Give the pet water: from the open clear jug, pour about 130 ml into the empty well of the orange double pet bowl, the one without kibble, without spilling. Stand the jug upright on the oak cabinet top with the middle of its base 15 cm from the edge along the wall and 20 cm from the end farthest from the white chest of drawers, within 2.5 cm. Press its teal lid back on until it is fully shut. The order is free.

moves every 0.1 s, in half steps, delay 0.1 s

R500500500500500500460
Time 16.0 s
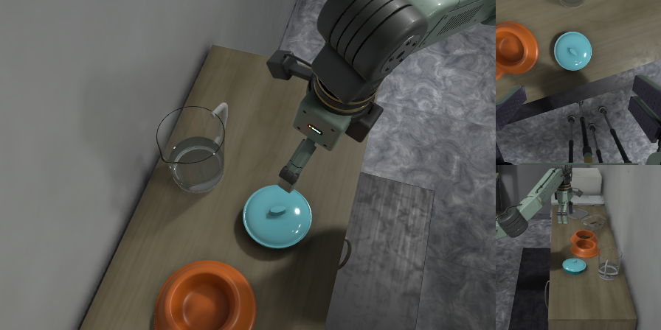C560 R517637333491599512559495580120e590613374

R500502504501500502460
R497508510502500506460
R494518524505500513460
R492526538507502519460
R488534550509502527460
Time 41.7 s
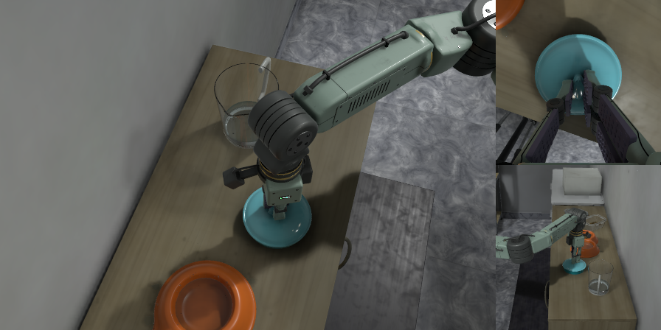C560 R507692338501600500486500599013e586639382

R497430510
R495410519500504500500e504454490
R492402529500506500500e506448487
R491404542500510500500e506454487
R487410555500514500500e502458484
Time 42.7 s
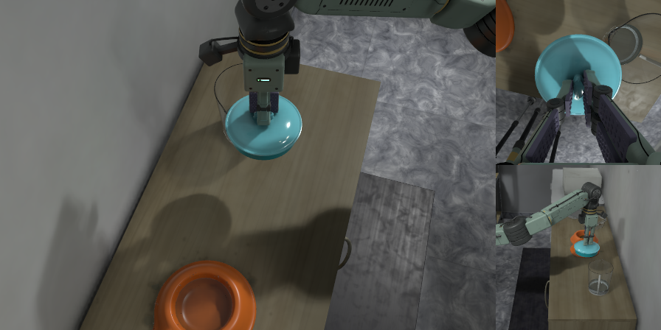C560 R501652366500600499508501600013e585622375

R474494601503522501500e474502474
R477512593502520499500e469510471
R481526577503518501500e471522481
R487530553503512501500e480532493
R492528529503506501500e490526502
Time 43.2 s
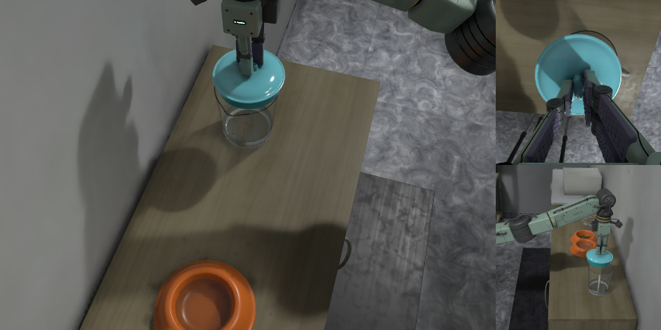C560 R496655388500600499525501597013e578625369

R496518512502504499500e499514503
R499506503
hold
hold
hold
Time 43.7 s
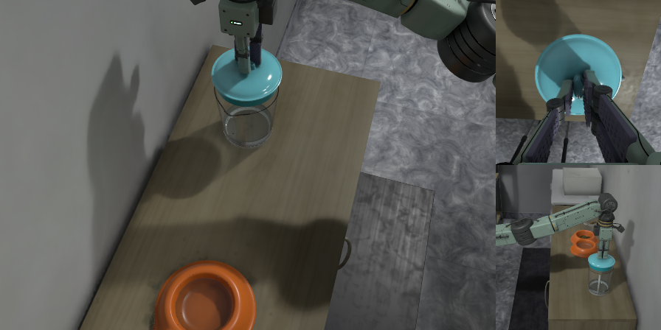C560 R495657389500600500527500596013e577627369

hold
R498506501
R497510499500498500500
R497514499
R497514499
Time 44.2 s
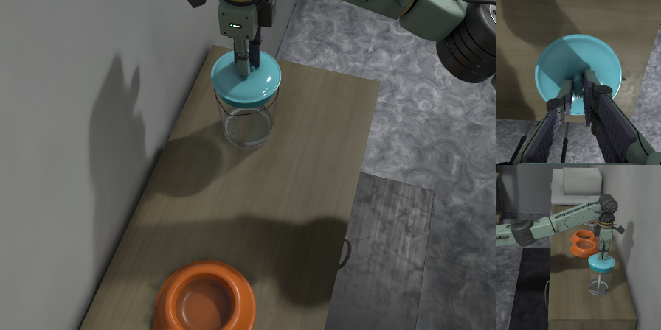C560 R495659389501600500526500597013e577628370

R500516500
R500514500
R500512500
R500512500
hold
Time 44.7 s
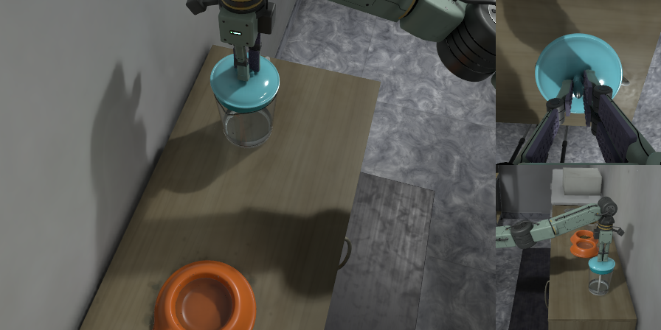C560 R495662389500600500526500597013e579630372

hold
hold
R502502499
R503502497
R505502496
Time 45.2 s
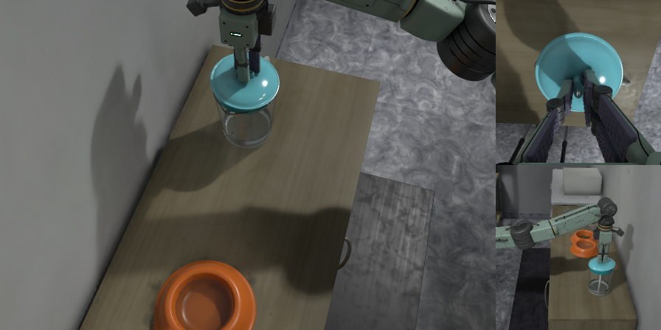C560 R495662389500600500526500597013e579630373

R505502496
R504504499
R502504499
R501502497
hold
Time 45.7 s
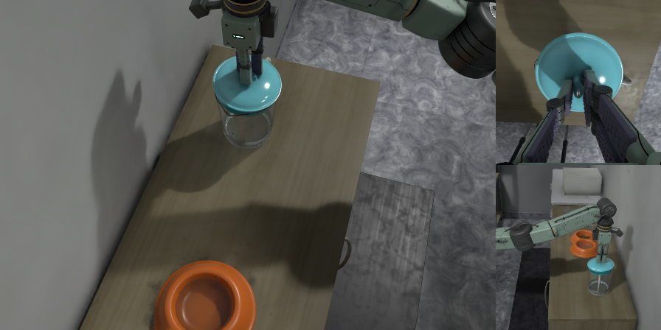C560 R496663388500600500526500597013e580631374

hold
hold
R499504503
R499510503
R496512501
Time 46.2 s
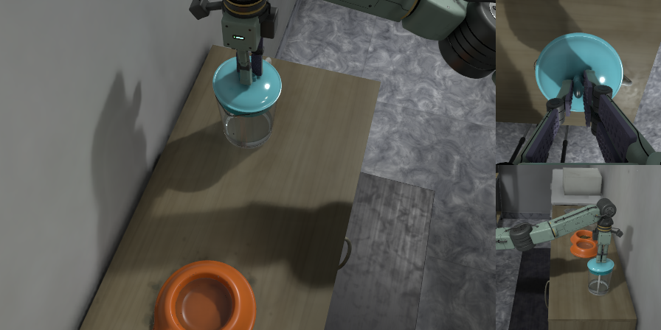C560 R496664388501600500526500597013e580631374

R496512501
R496514501
R497518503
R497516503
R498516501
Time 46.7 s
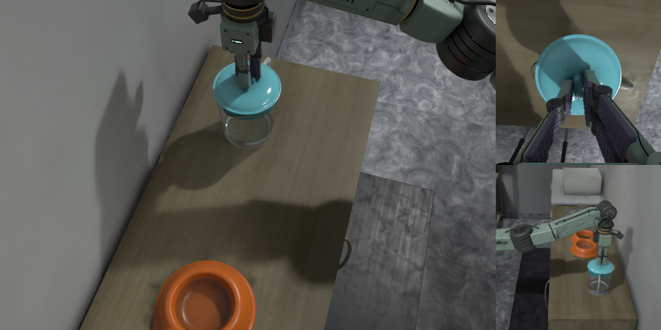C560 R495666389500600500526500597012e580632374

R498522501
R498526501
R499530503
R499534503
hold
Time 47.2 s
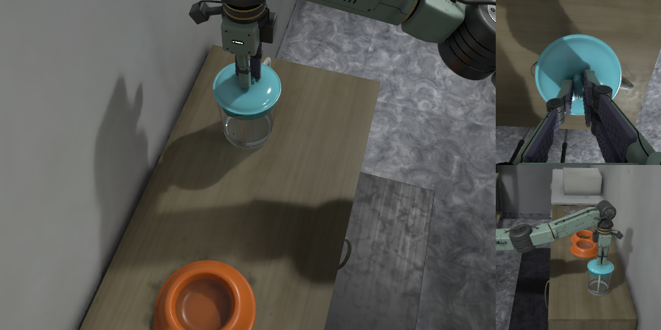C560 R495666389500600500526500597012e580633375

hold
R499526503
R499518503
R499510503
R499504503
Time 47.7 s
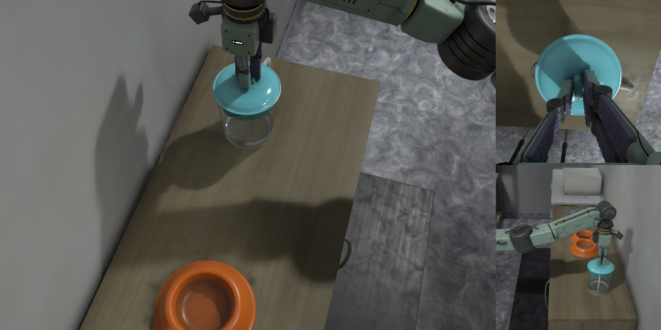C560 R495666389500600500526500597012e580633375

R499496503
R498492501
R499488498
R501488497
R500492500
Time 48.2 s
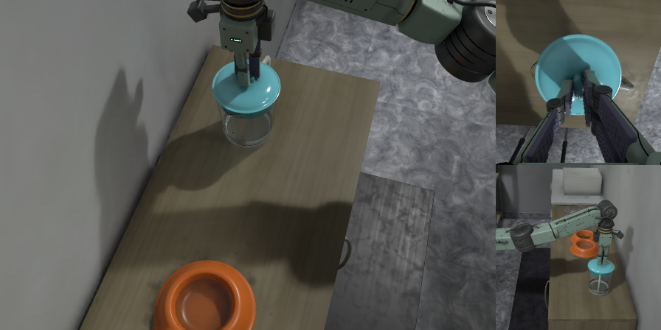C560 R495665389500600500526500597012e579632373

hold
hold
hold
hold
hold
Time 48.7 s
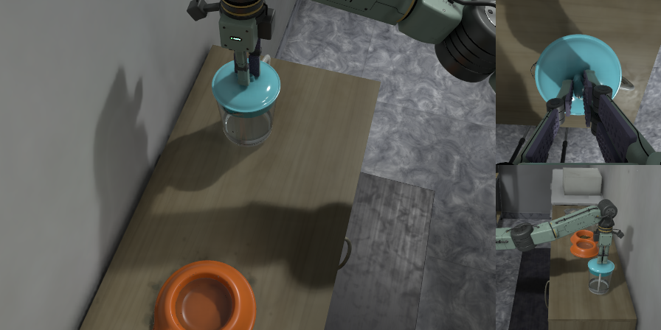C560 R495664389500600500526500597012e579632373

hold
hold
hold
hold
hold
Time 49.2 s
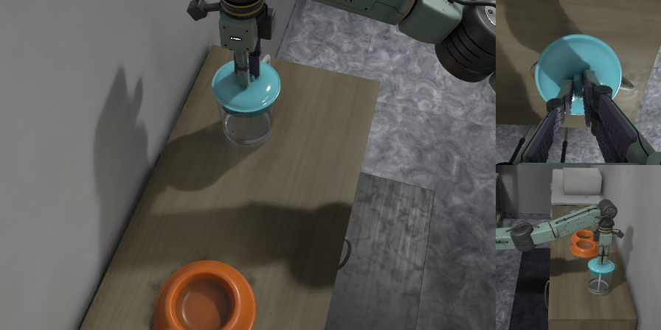C560 R495664389500600500526500597012e579632373

hold
hold
hold
hold
hold
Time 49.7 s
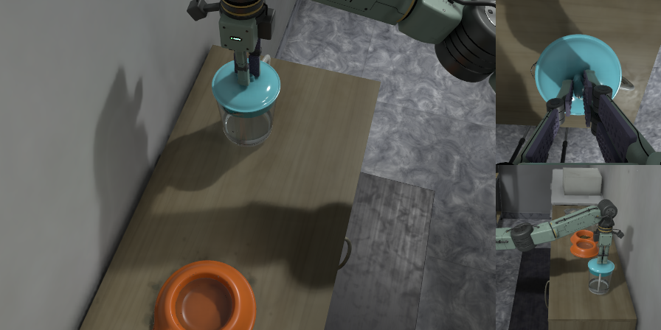C560 R495664389500600500526500597012e579632373

hold
hold
R502502499
R502506499
R500506500
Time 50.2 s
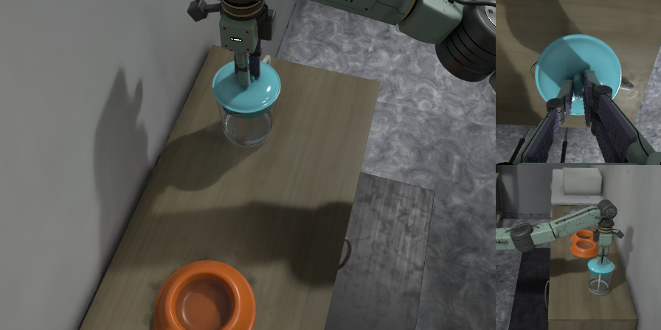C560 R495665389500600500526500597012e579632374

R500504500
R500504500
hold
R500502500
hold
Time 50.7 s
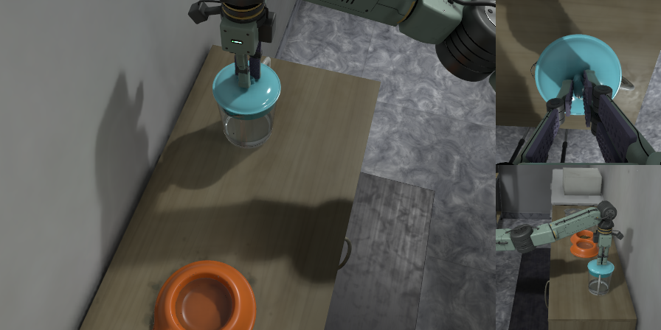C560 R495666389500600500526500597012e580633374

hold
R500500500500500500540
R500498500500500500540
R500498500500500500540
R500496500500500500540
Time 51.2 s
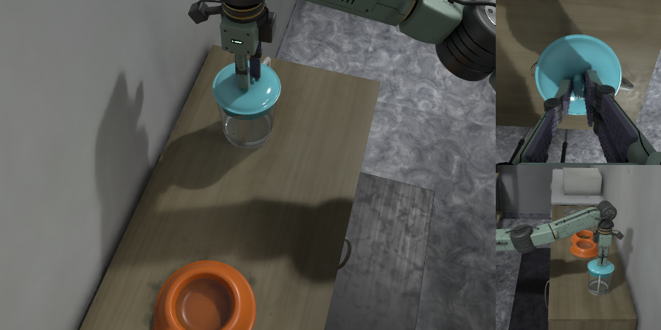C560 R495666389500600500526500597024e580633374

R502488499501500502540
R504474499501500504540
R513456495504500511540
R523442488509500518539e562476546
R535444484513500527500e582476564
